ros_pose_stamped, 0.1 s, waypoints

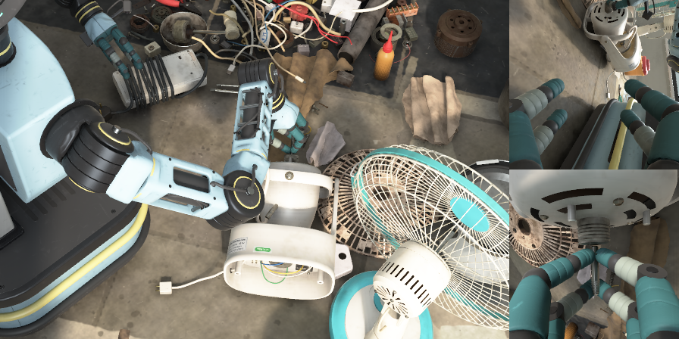R 539 -262 134, 23 -33 -92, -44 80 -40, 0, tips 19 -6 129, 19 9 131, -19 5 130, -19 -1 130. L 386 110 191, 0 -91 -41, -31 -39 87, 59, tips 18 38 131, 19 -38 131, -19 -38 131, -19 38 131. Camera -311 -932 1629, 41 38 -83, 72 -70 4
right_pose: {position: {x: 0.5389, y: -0.2619, z: 0.1335}, orientation: {x: -0.249, y: 0.947, z: -0.192, w: 0.069}}
right_gripper: {position: 0.0000}
right_thumb: {thumb_x: 0.0192, thumb_y: -0.0064, thumb_z: 0.1286}
right_index: {index_x: 0.0186, index_y: 0.0092, index_z: 0.1311}
right_middle: {middle_x: -0.0186, middle_y: 0.0045, middle_z: 0.1298}
right_ring: {ring_x: -0.0186, ring_y: -0.0014, ring_z: 0.1297}
left_pose: {position: {x: 0.3863, y: 0.1098, z: 0.1911}, orientation: {x: 0.830, y: -0.132, z: 0.085, w: 0.536}}
left_gripper: {position: 0.0591}
left_thumb: {thumb_x: 0.0185, thumb_y: 0.0377, thumb_z: 0.1312}
left_index: {index_x: 0.0186, index_y: -0.0376, index_z: 0.1310}
left_middle: {middle_x: -0.0186, middle_y: -0.0377, middle_z: 0.1308}
left_ring: {ring_x: -0.0186, ring_y: 0.0375, ring_z: 0.1313}

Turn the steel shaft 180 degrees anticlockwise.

right_pose: {position: {x: 0.5392, y: -0.2638, z: 0.1356}, orientation: {x: -0.291, y: 0.949, z: -0.111, w: 0.045}}
right_thumb: {thumb_x: 0.0188, thumb_y: 0.0033, thumb_z: 0.1242}
right_index: {index_x: 0.0186, index_y: -0.0158, index_z: 0.1161}
right_middle: {middle_x: -0.0186, middle_y: -0.0123, middle_z: 0.1200}
right_ring: {ring_x: -0.0186, ring_y: 0.0126, ring_z: 0.1217}
left_pose: {position: {x: 0.3860, y: 0.1095, z: 0.1916}, orientation: {x: 0.828, y: -0.130, z: 0.082, w: 0.539}}
left_gripper: {position: 0.0595}
left_thumb: {thumb_x: 0.0184, thumb_y: 0.0379, thumb_z: 0.1312}
left_index: {index_x: 0.0186, index_y: -0.0379, index_z: 0.1311}
left_middle: {middle_x: -0.0186, middle_y: -0.0382, middle_z: 0.1310}
left_ring: {ring_x: -0.0186, ring_y: 0.0378, ring_z: 0.1313}
